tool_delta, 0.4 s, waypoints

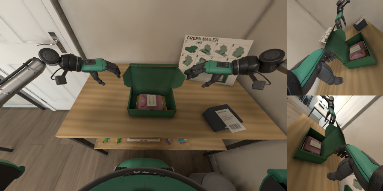R 261 323 352, -26 94 24, -88 -33 34, 71, tips 15 4 124, 22 90 125, 4 90 125, -12 90 121, -27 91 109. L -166 322 366, 27 94 21, -89 33 -31, 71, tips 15 -4 124, 21 -89 125, 4 -90 125, -12 -90 122, -27 -91 109. Base. Head 1 45. Camera 517, 0 78 63, 100 0 0

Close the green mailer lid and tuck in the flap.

R473517503490539531501t500500500i500500500m500500500r500500500l500501500 L473483504509538469501t500500500i500501500m500501500r500501500l500498500 B500500500 E499500
